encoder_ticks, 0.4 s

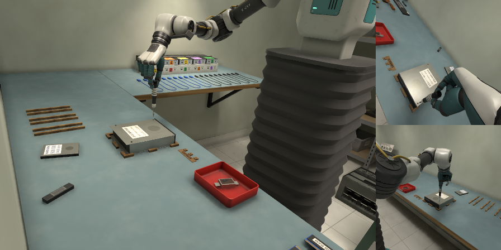R joints -9 56 115 58 -57 0, 416 -376 974, -1 5 -100, 94 35 1, 5, tips 15 32 124, 16 60 125, 6 44 66, -10 40 59, -20 38 54. Torso joints 456. Base. Camera 968 363 1226, -65 -65 -40, -73 67 9
1942,2690,3354,2708,1398,2051,5,15,32,124,16,60,125,6,44,66,-10,40,59,-20,38,54,456,0,0,2048

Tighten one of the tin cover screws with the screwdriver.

1949,2662,3344,2693,1387,2035,0,17,43,121,17,50,122,6,44,66,-10,40,59,-19,39,54,456,0,0,2048
